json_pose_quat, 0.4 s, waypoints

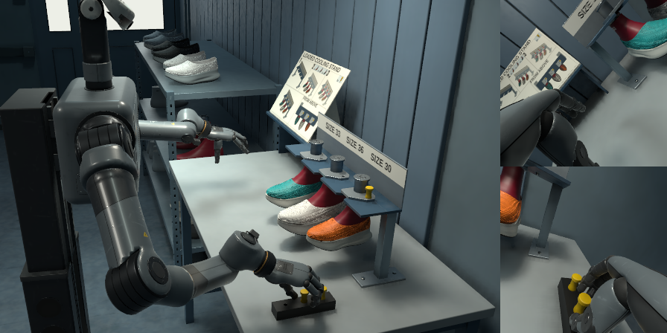R 522 -211 51, 35 14 -93, 87 -40 27, 34, tips 17 22 123, 26 72 124, 6 72 124, -15 72 121. L 446 533 145, 33 20 -92, -94 0 -34, 96, tips 17 12 122, 29 -105 124, 6 -107 125, -18 -107 121. Base. Camera 189 -1221 834, 17 91 -38, 98 -18 2
{"right": {"position": [0.522, -0.211, 0.051], "rotation": [0.038, 0.816, 0.545, 0.190], "gripper": 0.034, "thumb": [0.017, 0.022, 0.123], "index": [0.026, 0.072, 0.124], "middle": [0.006, 0.072, 0.124], "ring": [-0.015, 0.072, 0.121]}, "left": {"position": [0.446, 0.533, 0.145], "rotation": [0.191, -0.707, 0.680, -0.050], "gripper": 0.096, "thumb": [0.017, 0.012, 0.122], "index": [0.029, -0.105, 0.124], "middle": [0.006, -0.107, 0.125], "ring": [-0.018, -0.107, 0.121]}, "base": [0.000, 0.000, 0.000]}

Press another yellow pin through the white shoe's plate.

{"right": {"position": [0.521, -0.212, 0.047], "rotation": [0.037, 0.817, 0.545, 0.187], "gripper": 0.026, "thumb": [0.017, 0.027, 0.123], "index": [0.026, 0.068, 0.124], "middle": [0.006, 0.068, 0.124], "ring": [-0.015, 0.067, 0.121]}, "left": {"index": [0.029, -0.106, 0.124]}}
